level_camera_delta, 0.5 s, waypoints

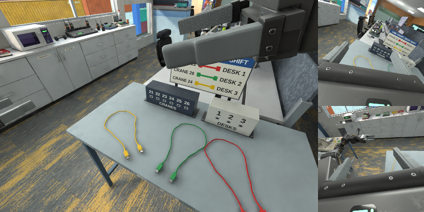R 30 42 185, -93 29 22, 22 -4 97, 110. L -401 240 296, 36 7 93, 92 -19 -34, 110. Base. Camera 1453, 0 64 77, 100 0 0

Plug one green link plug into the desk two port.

R496541514499489496490 L499502503500500500500 B500500500
